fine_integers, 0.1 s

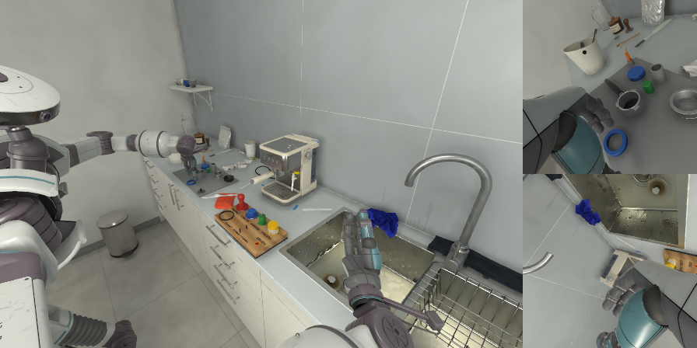R 682 -590 325, 52 49 70, 47 53 -71, 36, tips 21 30 153, 34 86 155, 9 86 155. L 667 439 79, 0 -1 -100, -15 -99 1, 78, tips 21 -9 154, 34 -107 154, 9 -108 155. Base. Camera 217 -811 696, 55 71 -45, 77 -63 -5
68159,-58982,32462,-7311,3467,-7135,3599,2144,2967,15329,3372,8570,15465,895,8643,15478,66748,43914,7908,31256,-2321,10,7835,2116,-871,15354,3379,-10726,15441,865,-10764,15464,0,0,0

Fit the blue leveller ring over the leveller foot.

68199,-58979,32477,-7301,3460,-7135,3596,2126,2962,15328,3375,8568,15468,897,8628,15472,66473,47641,6108,31447,-410,-79,7854,2119,-856,15353,3377,-10747,15441,863,-10784,15467,-1,5,2
